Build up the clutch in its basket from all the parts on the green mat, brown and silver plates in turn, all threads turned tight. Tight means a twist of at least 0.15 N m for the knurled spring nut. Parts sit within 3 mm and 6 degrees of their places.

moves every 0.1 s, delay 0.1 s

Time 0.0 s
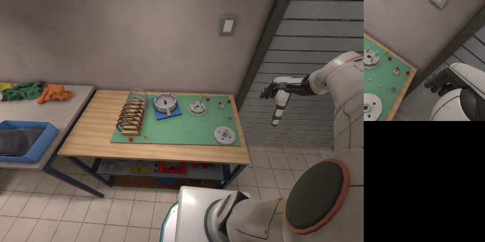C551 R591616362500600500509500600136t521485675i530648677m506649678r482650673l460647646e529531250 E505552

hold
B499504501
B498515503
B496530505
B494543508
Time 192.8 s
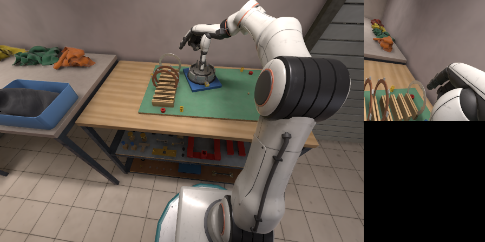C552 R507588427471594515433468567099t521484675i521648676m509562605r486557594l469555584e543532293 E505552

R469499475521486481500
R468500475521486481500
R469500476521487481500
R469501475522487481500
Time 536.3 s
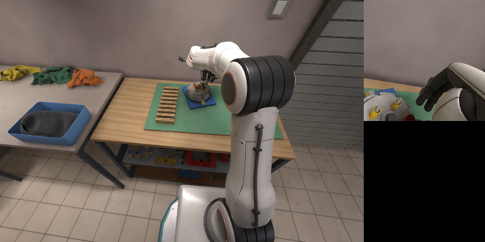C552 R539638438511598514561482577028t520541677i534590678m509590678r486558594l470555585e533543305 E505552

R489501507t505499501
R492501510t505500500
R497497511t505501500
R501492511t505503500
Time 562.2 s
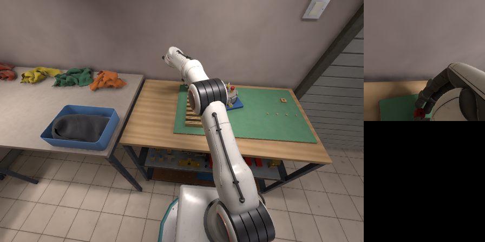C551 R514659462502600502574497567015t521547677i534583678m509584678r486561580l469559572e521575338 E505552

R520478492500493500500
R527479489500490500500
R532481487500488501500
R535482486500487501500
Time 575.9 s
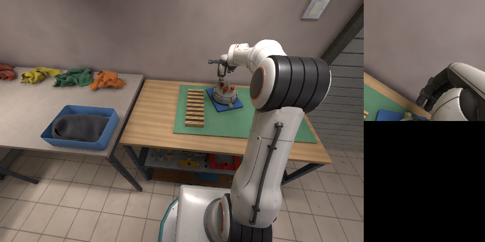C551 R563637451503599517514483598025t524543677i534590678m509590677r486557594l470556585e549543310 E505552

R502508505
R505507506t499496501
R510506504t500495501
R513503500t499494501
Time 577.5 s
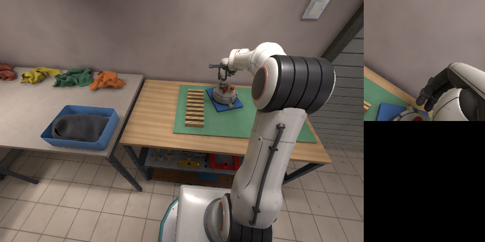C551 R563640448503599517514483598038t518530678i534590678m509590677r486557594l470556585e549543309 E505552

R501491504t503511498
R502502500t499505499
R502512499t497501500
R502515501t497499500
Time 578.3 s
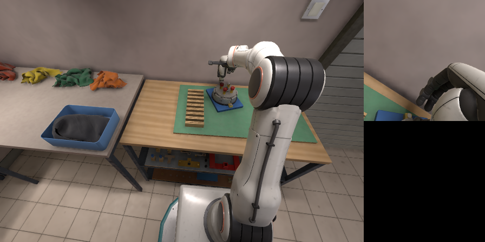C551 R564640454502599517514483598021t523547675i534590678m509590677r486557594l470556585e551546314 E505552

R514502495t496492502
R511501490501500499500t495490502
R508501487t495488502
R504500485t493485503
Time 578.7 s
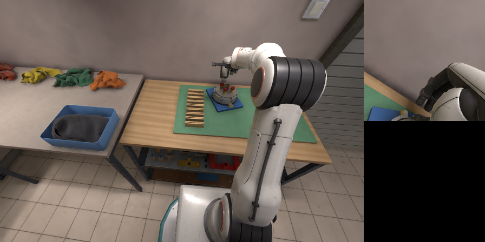C551 R568641453503598517514482597017t525552675i534590678m509590677r486557594l470556585e551545313 E505552

R499500485t493481504
R492500488t498482503
R487500493
R487499498t503497500
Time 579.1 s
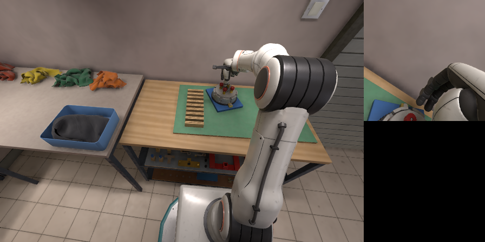C551 R567641448503598518514482597035t516534678i534590678m509590677r486557594l470556585e550543309 E505552

R488499502t504502500
R490494506t504505500
R493486509t504508499
R497483509t504512499
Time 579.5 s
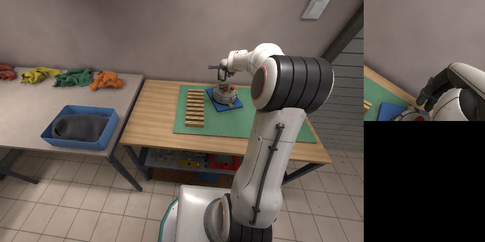C551 R563641448503598517514483597039t518530678i534590678m509590677r486557594l470556585e549543309 E505552

R502490504t503514498
Rt501507499
R502499499t499502500
Rt499500500
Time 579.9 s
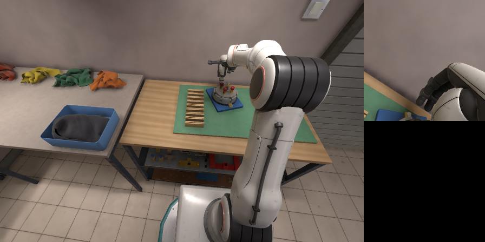C551 R563637451503598517514482597026t522543677i534590678m509590677r486557594l470556585e549543310 E505552

hold
hold
R501500498499495500500t500503499i500498499
R501500497499490500500t500506498i500497499m500499499r500500498l501500498
R502499497499487500500t500502500i500499500m500501500r499500500l501500500
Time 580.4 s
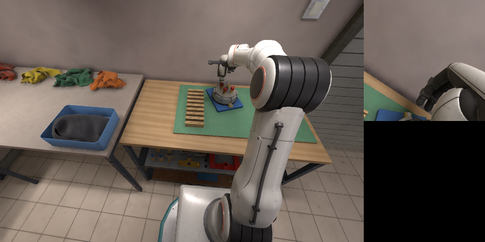C551 R563637451503599516509483598023t522545676i534589678m509590677r486557594l470556585e550543310 E505552

R501499497499485499500t500504499i500498500m500499500r500500499l500500499
R501499498499485499500t500507498i499496499m500497499r500500496l500500496
R502499497498484500500t501509498m500495499l501501496
R502498496498479500500t499494502i500502501m500500501r500500502l500500502
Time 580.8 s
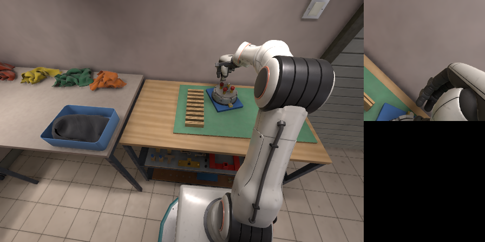C551 R563637450501599515487486598013t522552674i533585677m508587676r486557590l470556581e553545312 E505552

R503499496498475500500r500500503l500500503
R502499496497473499500t499492502r500500503
R502499495496469499500r500500502l501500501
R503499495496466499500
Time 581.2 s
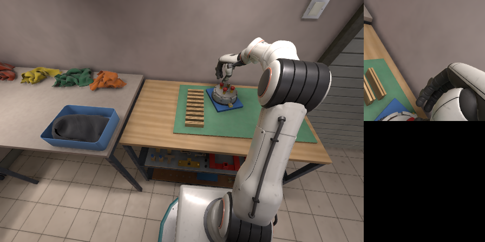C551 R564637448499599511456489589022t521545677i533588678m509588678r486557593l469556583e558549317 E505552

R504500495496467499500
R503501494496470499500
R501500495496473500500
R501500496496479500500
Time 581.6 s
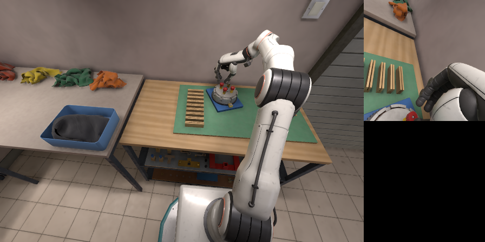C551 R565637446498600506419495558022t521545677i533588678m509588678r486557594l470556584e565563329 E505552

R501501496497486500500
R501500497498493500500
hold
hold
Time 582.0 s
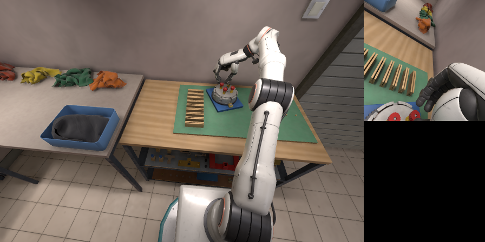C551 R565637445498600502407497537022t521545677i533588678m509588678r486557594l470556584e568576337 E505552

hold
R499501499
R499504499
R498507499499500500500
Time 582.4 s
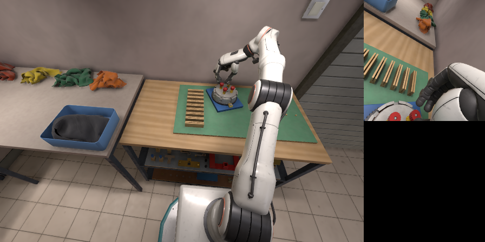C551 R565638444498600501407497538022t521545677i533588678m509588678r486557594l470556584e568576337 E505552

R498508499
R498507499
R499505499
hold
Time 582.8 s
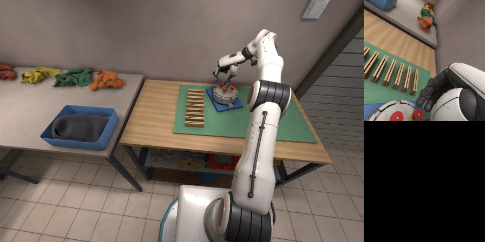C551 R564641444498600500407498538023t521544677i533588678m509588678r486557594l470556584e567577338 E505552

hold
Rt501501500
hold
Rt501502500i500497500m500498500
Ri500495500m500496500
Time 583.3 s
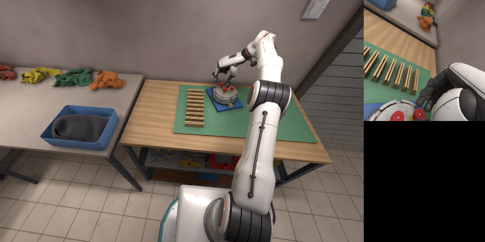C551 R564642445498600501407498538023t521543677i533587678m509588678r486557594l470556584e567577338 E505552

Ri500494500m500495500
Ri500494499m500495500
Ri500499499m500495500
Rm500495500
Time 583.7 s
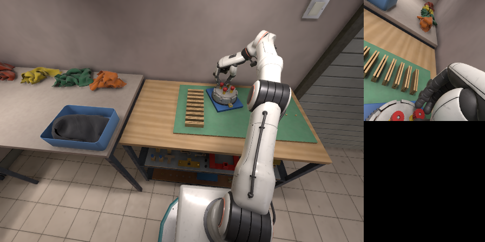C551 R564642445498600501407498538018t521543677i534583678m508582678r486557594l470556584e567577338 E505552

Rt500504499i500499500m501500500
Rt501511497i499495499m500498498r500501498l500500499
R500500499t501517496i499492498m500495497r500500496l500500496
Rt502516496m499493497r500500496l501500496
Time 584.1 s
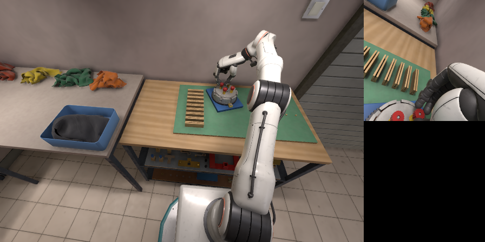C551 R564642445498600501407498538015t521545677i534582678m509581678r486557592l470556583e567577338 E505552

Rt502517495i498492497r500500496l501501496
Rt502518495i498491497m500493497r500500496l501501496
Rt502520494i498490497m500493497r500500496
Rt502521493m500492496r500501496l500501497
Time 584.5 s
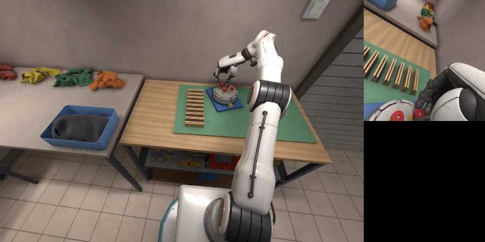C551 R564642445498600501407498538014t521546677i534582678m509580677r486557587l470557578e567577338 E505552

Ri498490496r499501496l500501497
R499500499500501500500r499501496l500501497
R499500499500506500500
R499500499500513500500t503520494r500502497l500501498
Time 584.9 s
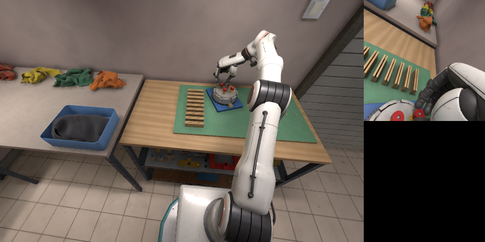C551 R564642445498600500408498539014t521546676i534582678m509580677r486558582l470558574e567577338 E505552

R499500499501521500500
R500499499501527499500
R500499499501530499500t505521494r499502499
R499500499501531500500
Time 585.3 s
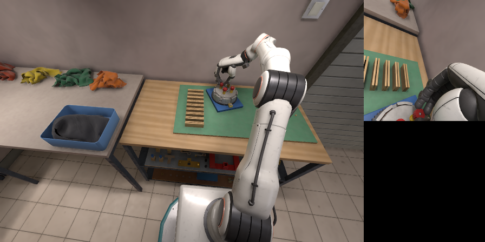C551 R564642445499600500426499567014t519546676i534581677m509581677r486559580l469559573e564563329 E505552

R499499499501531500500
R500499499501530499500
R500500499501528499500
R500500499501526499500
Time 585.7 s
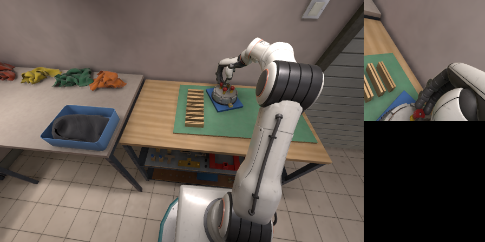C551 R565642445499600501468498595013t519546676i534581677m509581677r485561580l469559573e557549317 E505552

R500500499501524498500t507521494
R499500499500522498500
R499500499500521499500
R500500499501521499500t508520494m499490496
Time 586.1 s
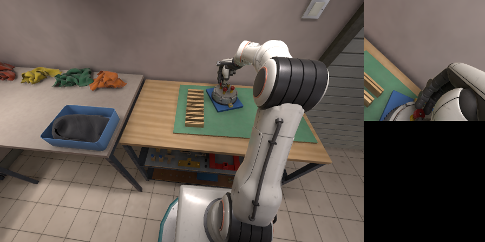C551 R565642445500600502502498600013t518546676i534581677m509581677r485561580l469559573e552546313 E505552

R499500499501520499500
R499500499500520499500
R499500499499522499500
R500500499500524499500t509520494
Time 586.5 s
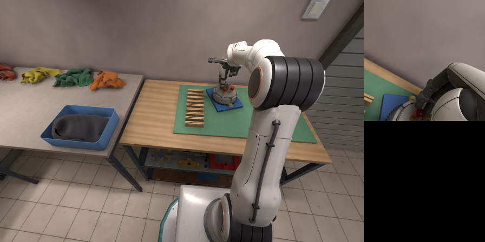C551 R564642445500600502528498596013t519547676i534581677m509581677r485561580l469559573e549545312 E505552

R500500499500523499500
R500500499500520499500
R500499500500515499500
R500499500500508499500
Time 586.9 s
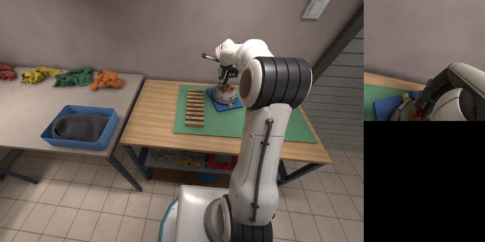C551 R565642445501600502557498582013t519547676i534581677m509581678r485561580l469559573e546546314 E505552

hold
Rt510520494
hold
R500499499500501500500
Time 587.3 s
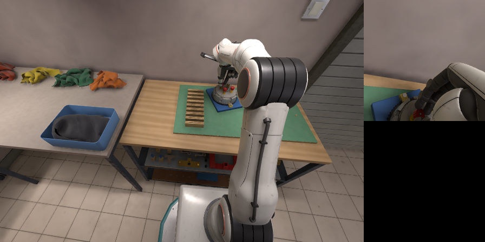C551 R565642445502600502560497580013t520547676i534581677m509581677r485561580l469559573e545546315 E505552

R500500499500505500500
R500500499500511500500
R499500499500516500500
R499500499500519500500
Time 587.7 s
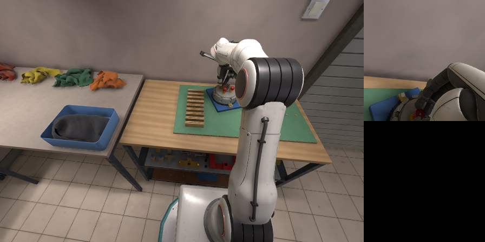C551 R565642445502600502568498573013t521547676i534581677m509581677r485561580l469559573e544547316 E505552

R499500500500521499500
R499500500500522499500
R500500499500521500500
R500500499500521500500
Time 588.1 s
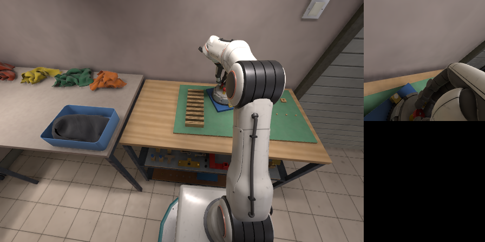C551 R565642445502600501589497545013t521547676i534581677m509581677r485561580l469559573e541553323 E505552

R500500499499521500500
R499501499499520500500t508517495
R500502499499516500500t506511497i498494498m500493496
R500504499499511500500t497503499i499500500m500495497r500500502l501499501
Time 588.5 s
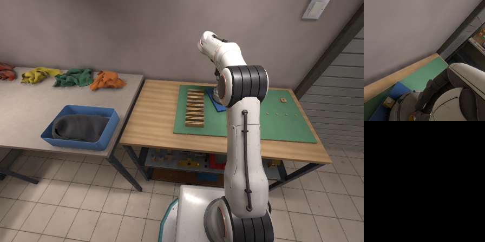C551 R565641445503600501598497519002t525556674i533576676m509581678r485561580l469559573e539561331 E505552

hold
Rt498505498i500499500r500499502l501499502
hold
Rt499507498i500498500m500493497
Rt499506498
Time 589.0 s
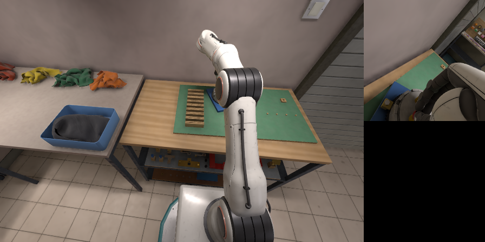C551 R565641445503600501599497514002t524556674i533576676m509581678r486560582l469558575e539562332 E505552

Rt498501500i500503501m500497498r500499503l501499502
Rt497493502i501509502m500504500r501496505l501498505
Rt497489503i501512502m500507500r500498509
R500504498t497487503i501512502m500507501l500499503
Rt497485503i500505500r500501505l500500502
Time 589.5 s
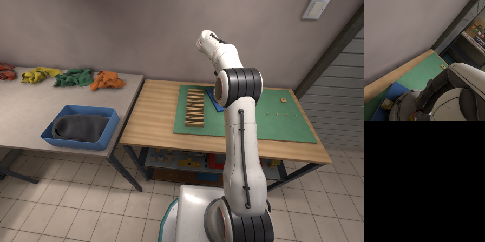C551 R565641445503600501599497514010t523555674i534586678m509587678r486557590l470556580e539562332 E505552

Rt497484503m500501500r500500503l500500502
Rt496482504l501500502
Rt496482504l501500503
Rt499497501
